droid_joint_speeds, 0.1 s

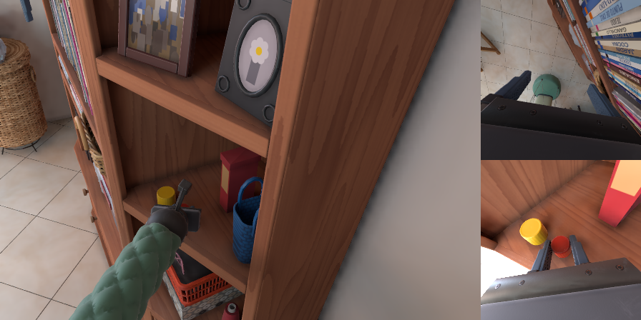R joints 67 115 -84 118 111 -20 -23, 544 -728 27, 79 16 -59, 20 -98 0, 35. L joints 118 14 -97 73 -64 98 -120, 829 -82 341, 0 0 -100, 0 -100 0, 110. Torso joints 610. Camera -59 -995 754, 75 16 -64, 27 -96 7

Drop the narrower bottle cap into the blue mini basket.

[-0.66, 0.28, 0.60, 0.13, -0.75, 0.31, 1.32, 0.74, 0.00, 0.01, 0.00, 0.01, 0.00, 0.00, 0.00, 0.00, 0.002]
